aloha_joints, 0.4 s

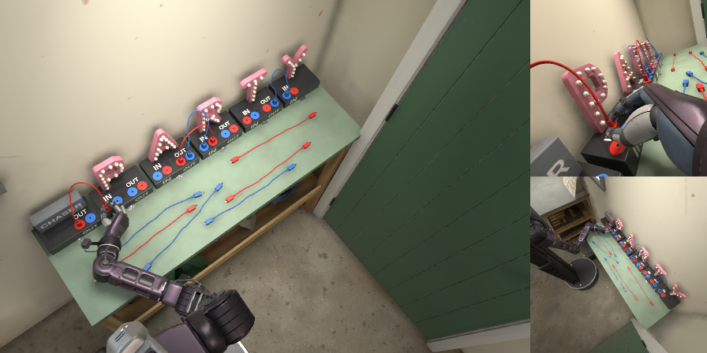R joints 17 -1 -33 83 -67 -75 148, 576 -101 935, 93 -3 -36, 2 -99 15, 7, tips 13 28 105, 20 46 105, 5 50 105, -9 36 47, -18 35 43. Torso joints 744. Base. Camera -17 -51 2285, 26 -34 -90, -62 -78 11
[0.300, -0.013, -0.582, 1.453, -1.167, -1.313, 2.591, 0.09, 0.013, 0.028, 0.105, 0.020, 0.046, 0.105, 0.005, 0.050, 0.105, -0.009, 0.036, 0.047, -0.018, 0.035, 0.043, 0.744, 0.000, 0.000, 0.000]

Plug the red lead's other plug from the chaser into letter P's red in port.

[0.339, -0.031, -0.575, 1.371, -1.184, -1.301, 2.649, 0.00, 0.014, 0.043, 0.099, 0.018, 0.038, 0.103, 0.005, 0.042, 0.102, -0.009, 0.035, 0.047, -0.018, 0.034, 0.043, 0.744, 0.000, 0.000, 0.000]
